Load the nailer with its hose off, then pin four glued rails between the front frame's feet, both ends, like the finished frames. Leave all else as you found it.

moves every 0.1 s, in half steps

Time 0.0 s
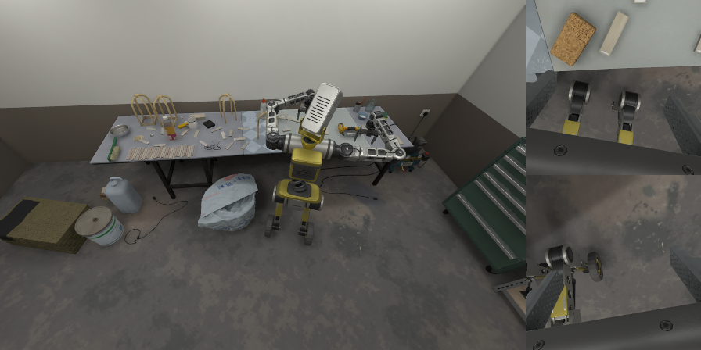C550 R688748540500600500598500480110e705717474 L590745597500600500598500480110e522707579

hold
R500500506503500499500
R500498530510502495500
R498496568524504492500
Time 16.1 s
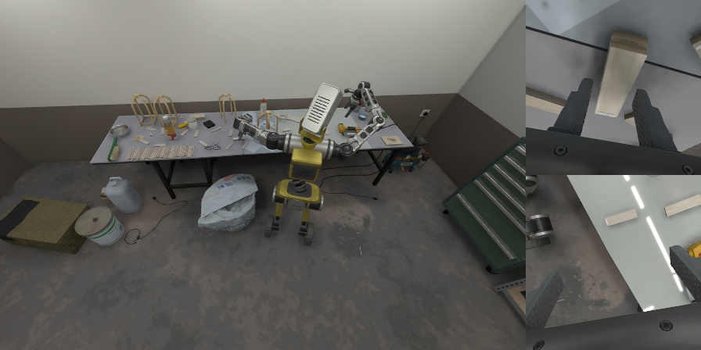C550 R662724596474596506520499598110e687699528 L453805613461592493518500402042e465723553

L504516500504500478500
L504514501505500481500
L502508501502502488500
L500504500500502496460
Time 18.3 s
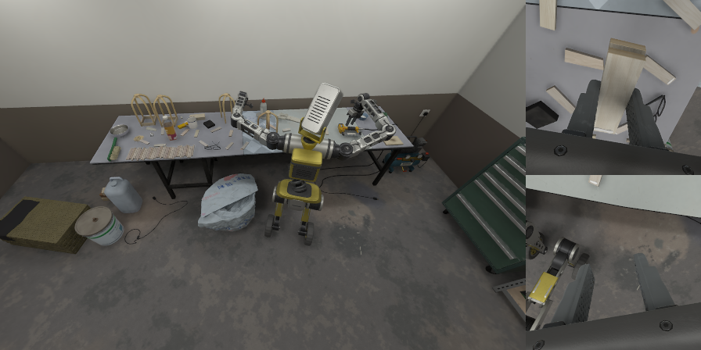C550 R669738575491600501592508538042e699703510 L454757620478598500495498400027e462711548

R516534444483570494500 L536386518499524497500e525452518
R514534445483570494500 L556394516499526497500
R512532449484566492500 L579412517499530497500
R513528454486558493500e509506471 L598432513499532497500
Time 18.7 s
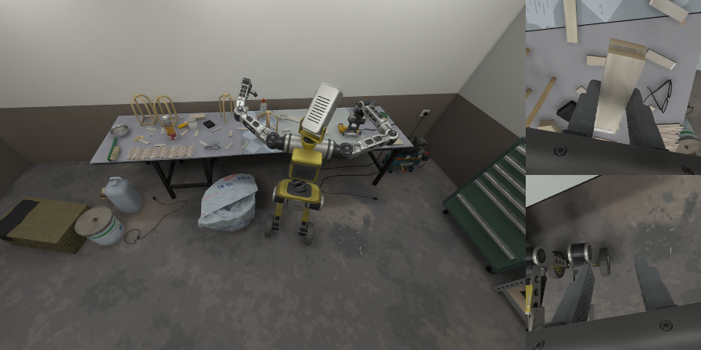C550 R672745563495600493599504487042e702706502 L466735624481598503475498403027e468702553

R509522463489546496500 L612454510499532497500
R505514474493532497500 L621470507501532498500
R502508488494516498500 L626482506501530496500
L625486504500530496500
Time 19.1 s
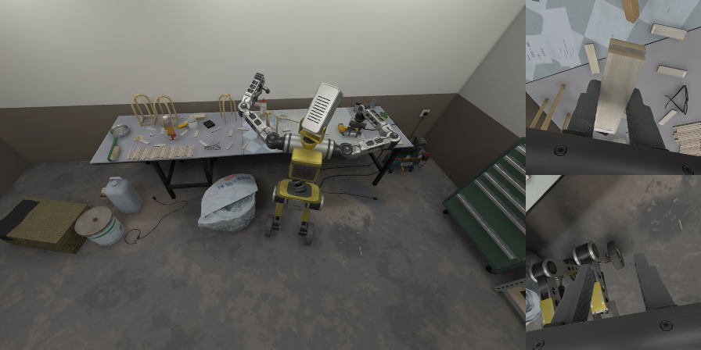C550 R674749557495599488593500463042e703707498 L491727625483598508453499412027e475698558

L625490502499530497500
L625492497501530498500e544482525
L624496493501530498500e547482524
R500500500 L623498490501530498500
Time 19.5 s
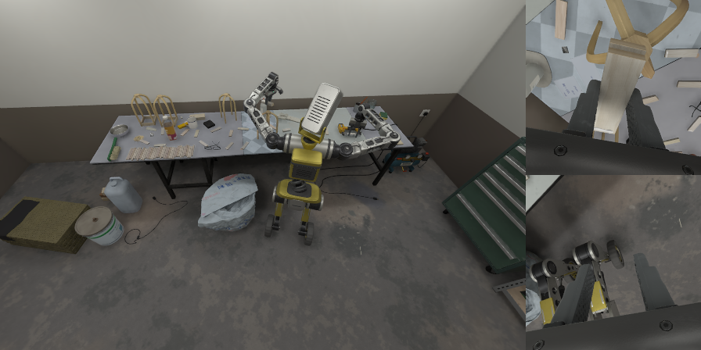C550 R674749558495599487593500463042e703707499 L518725625486598511434499425027e485694564

L624502487501530498500
L624506482503528499500
L624508478503528499500
L624508478503530499500
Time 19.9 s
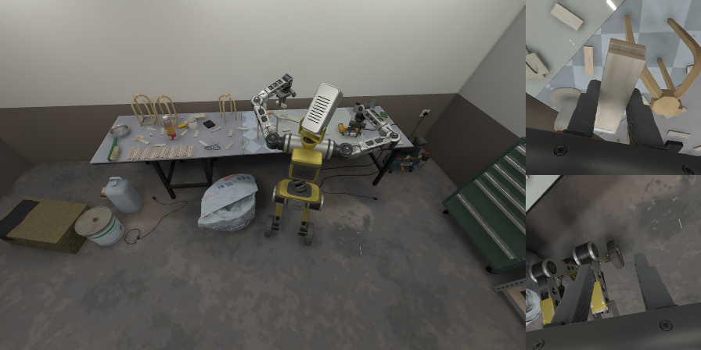C550 R674749558495599487593500463042e703707499 L545726622490598515420500441027e497692570

L624510478503530499500
L622512475504530501500
L620514474504530501500
L620518474503528499500
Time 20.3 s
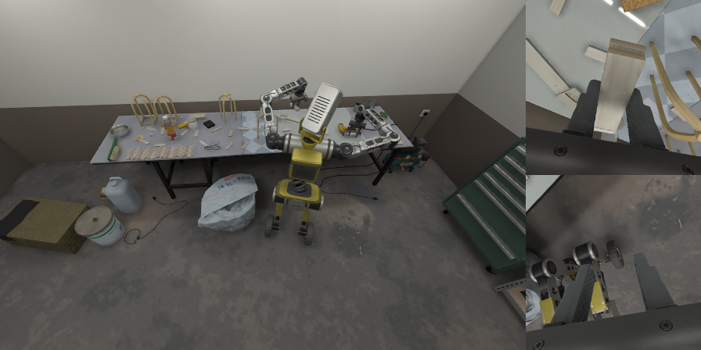C550 R674749558495599487593500463042e703707499 L571728616492598519408501460027e513692574

L618530476503528499500e581502505
L613544476502528501500
L603560474504526501500
L592576477504524500500
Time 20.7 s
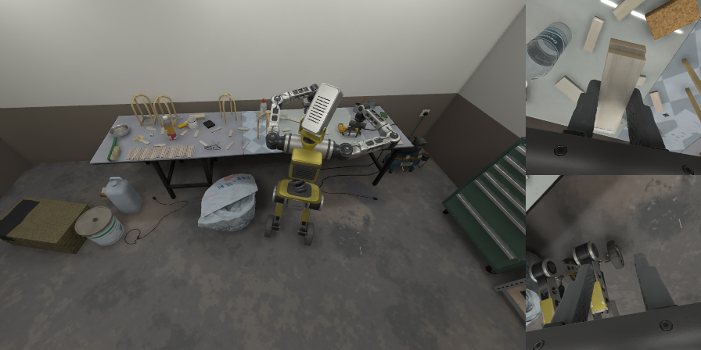C550 R674749558495599487593500463042e703707499 L596738611496598522402501480027e531694575

L576592479503522499500
L558596481502518501500
L532562488
L510522495
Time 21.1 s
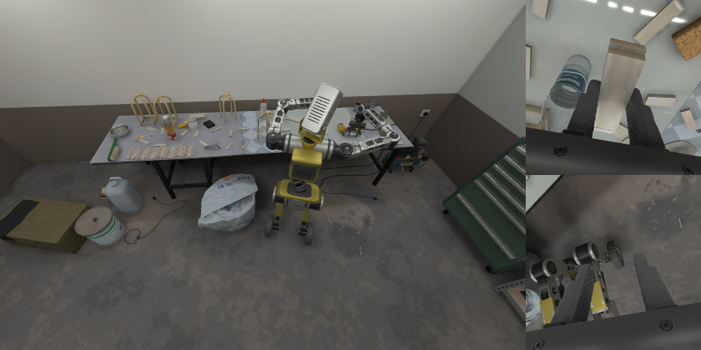C550 R674749558495599487593500463042e703707499 L609755607498597524400500492027e540702576

hold
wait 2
L500498500
hold
L500496500
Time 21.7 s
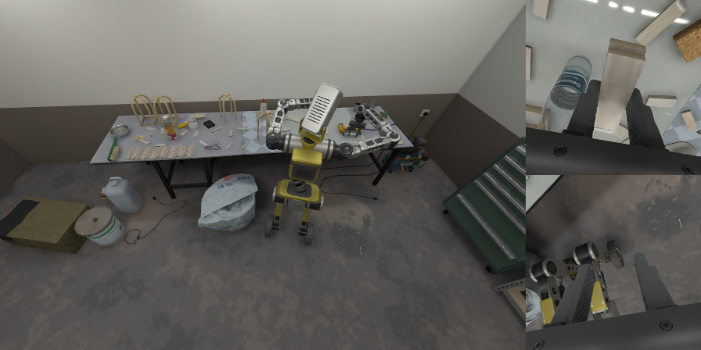C550 R674749558495599487593500463042e703707499 L609756607499597524400501492027e540703576

hold
hold
hold
L513550494500506500500
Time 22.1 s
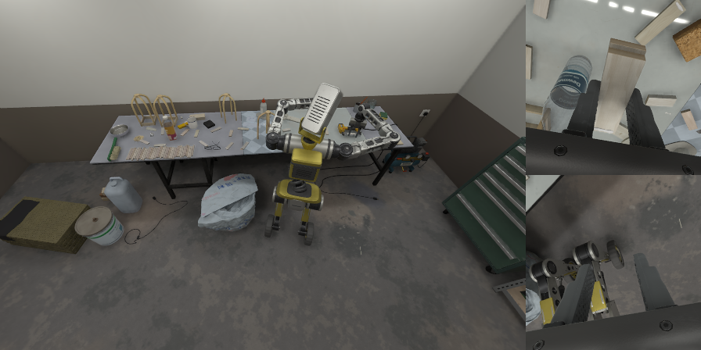C550 R674749558495599487593500463042e703707499 L609755607499597524400501492027e540702576

L526602488502510501500
L527626484502510501500
L525620484502510501500
L523616485502510501500
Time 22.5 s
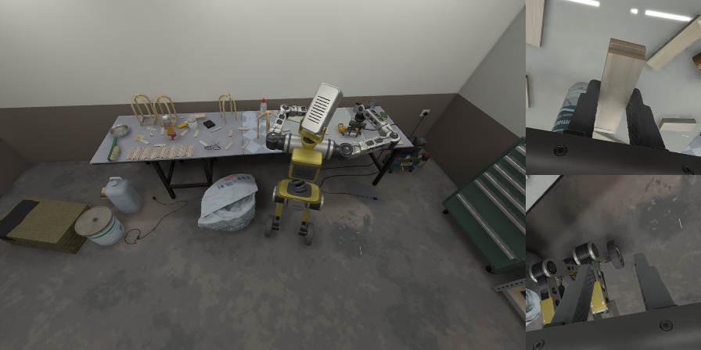C550 R674749558495599487593500463042e703707499 L614779605500597525400500499027e544714576

L520608486502508501500
L514586490501506498500
L511560493501506498500
L506530496
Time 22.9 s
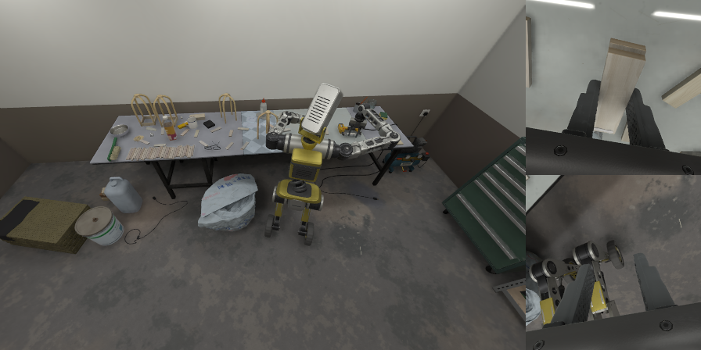C550 R674749558495599487593500463042e703707499 L617798602501597526400500504027e549725575

L503510499
L500500500
hold
L500502500
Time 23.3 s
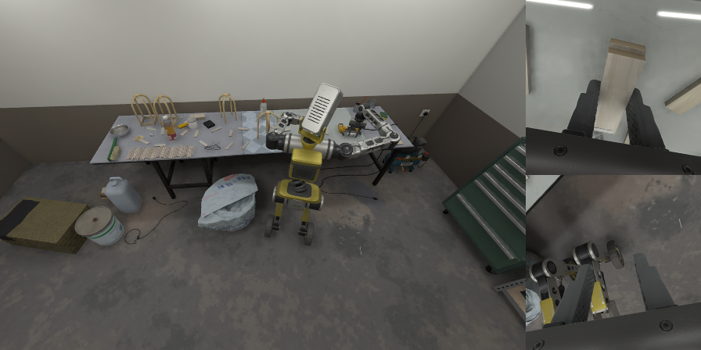C550 R674749558495599487593500463042e703707499 L618799602501597526400500505027e549726575

L500520500
L500538500
L500540500
L500532500
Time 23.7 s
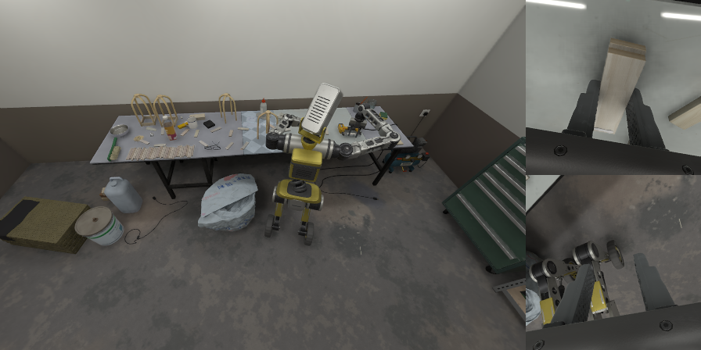C550 R674749558495599487593500463042e703707499 L618806602501597526400500505027e550729574

L501518498
L500506500500500500515
L500500500
hold
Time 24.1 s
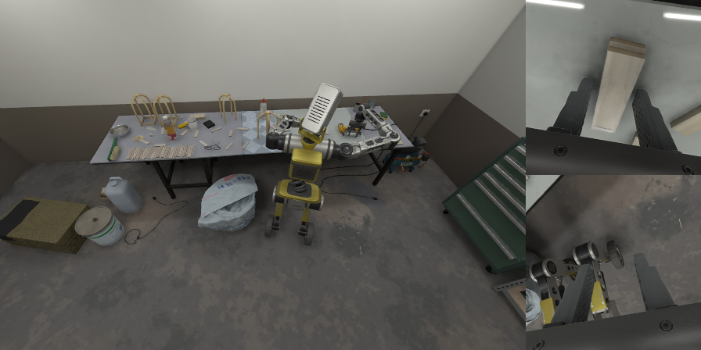C550 R674749558495599487593500463042e703707499 L618808602501597526400500505042e550731573

hold
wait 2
L500494500
L500472500
L496446500499506502540
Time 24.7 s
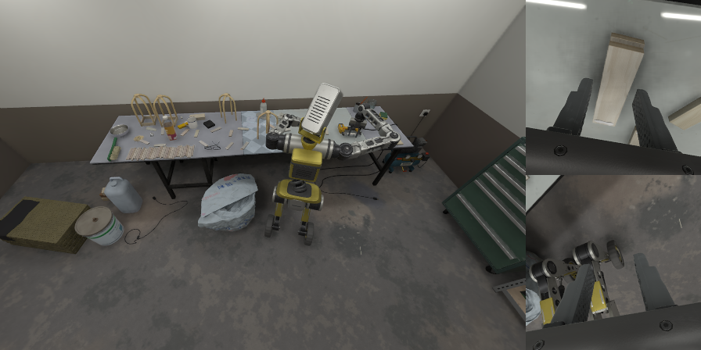C550 R674749558495599487593500463042e703707499 L618804602501597526400500505042e550729574

L484438496498528506540
L469446491496550511540
L464454489494562515528
L462458488496566516500
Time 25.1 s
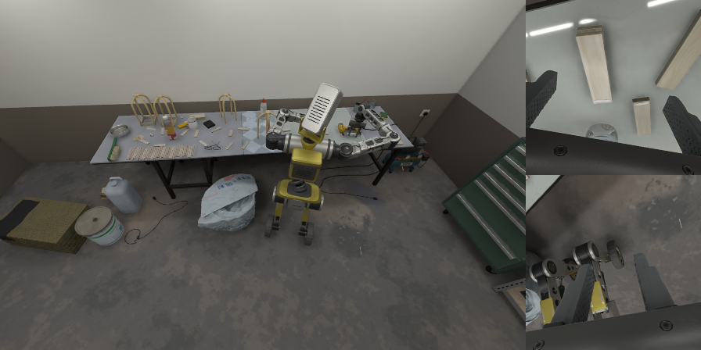C550 R674749558495599487593500463042e703707499 L611792600502597522409492541110e542721577

L460460487494568515500
L459460489494570515500
L459458489494568515500
L462458488495568513500
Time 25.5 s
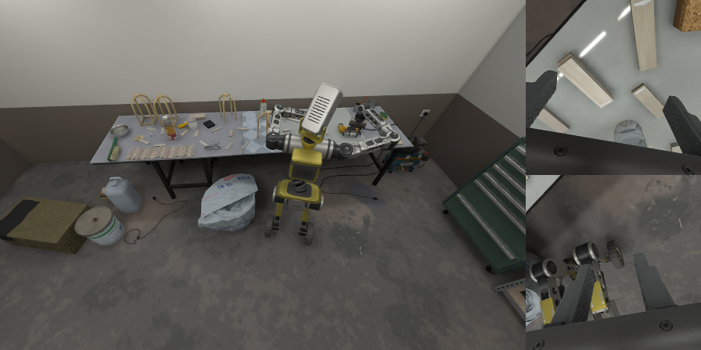C550 R674749558495599487593500463042e703707499 L603783597502598518442487581110e533715579

L460460487495568513500
L460460487494570511500e460468500
L459458489494570511500e456472498
L459458489495568509500e454480498
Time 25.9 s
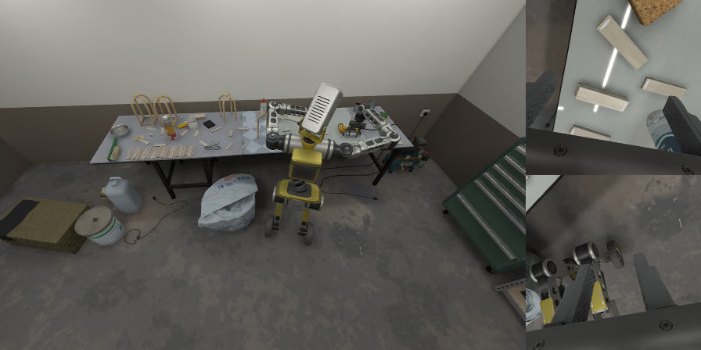C550 R674749558495599487593500463042e703707499 L594774595502599513491487599110e523709579

L460460487495568509500
L460458487495570509500
L460458487495570509500
L459458489495570509500
